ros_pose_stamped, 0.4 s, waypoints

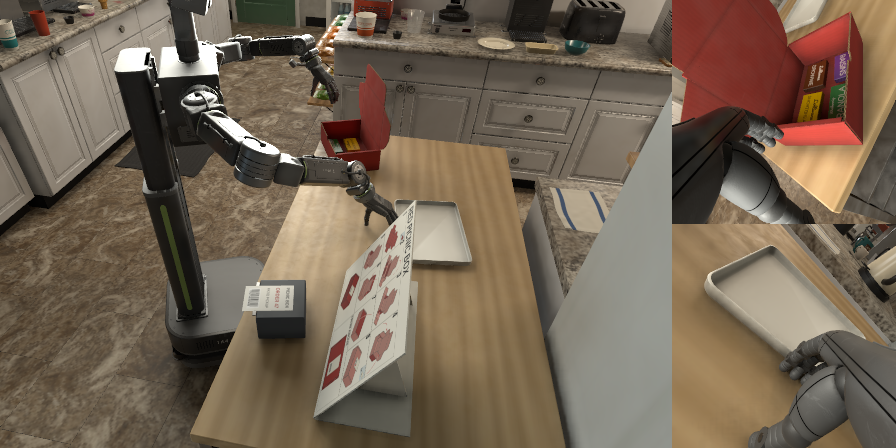R 540 -432 894, -1 1 -100, 94 -33 -1, 62, tips 13 2 105, 18 76 106, 3 76 105, -11 77 102, -23 78 90. L 508 204 1022, 1 1 -100, -64 76 0, 81, tips 12 11 103, 18 -89 104, 4 -89 105, -11 -90 102, -23 -88 86. Base. Camera 134 -1424 1757, 20 75 -63, 97 -24 3
right_pose: {position: {x: 0.5405, y: -0.4323, z: 0.8942}, orientation: {x: -0.816, y: -0.578, z: 0.001, w: 0.004}}
right_gripper: {position: 0.0619}
right_thumb: {thumb_x: 0.0130, thumb_y: 0.0016, thumb_z: 0.1049}
right_index: {index_x: 0.0181, index_y: 0.0761, index_z: 0.1057}
right_middle: {middle_x: 0.0029, middle_y: 0.0763, middle_z: 0.1049}
right_ring: {ring_x: -0.0110, ring_y: 0.0768, ring_z: 0.1019}
right_little: {little_x: -0.0228, little_y: 0.0782, little_z: 0.0904}
left_pose: {position: {x: 0.5076, y: 0.2043, z: 1.0215}, orientation: {x: -0.343, y: 0.939, z: 0.002, w: 0.004}}
left_gripper: {position: 0.0806}
left_thumb: {thumb_x: 0.0123, thumb_y: 0.0110, thumb_z: 0.1030}
left_index: {index_x: 0.0177, index_y: -0.0891, index_z: 0.1039}
left_middle: {middle_x: 0.0037, middle_y: -0.0894, middle_z: 0.1055}
left_ring: {ring_x: -0.0107, ring_y: -0.0899, ring_z: 0.1023}
left_little: {little_x: -0.0233, little_y: -0.0876, little_z: 0.0859}
base: {forward: 0.0000, left: 0.0000, turn_left: 0.000}

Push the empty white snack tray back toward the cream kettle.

right_pose: {position: {x: 0.6048, y: -0.4542, z: 0.8947}, orientation: {x: -0.818, y: -0.576, z: 0.000, w: 0.002}}
right_gripper: {position: 0.0628}
right_thumb: {thumb_x: 0.0130, thumb_y: 0.0014, thumb_z: 0.1049}
right_index: {index_x: 0.0181, index_y: 0.0763, index_z: 0.1057}
right_middle: {middle_x: 0.0027, middle_y: 0.0768, middle_z: 0.1047}
right_ring: {ring_x: -0.0110, ring_y: 0.0770, ring_z: 0.1019}
right_little: {little_x: -0.0228, little_y: 0.0775, little_z: 0.0906}
left_pose: {position: {x: 0.5076, y: 0.2050, z: 1.0214}, orientation: {x: -0.348, y: 0.938, z: 0.001, w: 0.001}}
left_thumb: {thumb_x: 0.0123, thumb_y: 0.0110, thumb_z: 0.1031}
left_index: {index_x: 0.0176, index_y: -0.0893, index_z: 0.1038}
left_ring: {ring_x: -0.0105, ring_y: -0.0897, ring_z: 0.1018}
left_little: {little_x: -0.0236, little_y: -0.0875, little_z: 0.0859}
base: {forward: -0.0001, left: 0.0002, turn_left: 0.001}
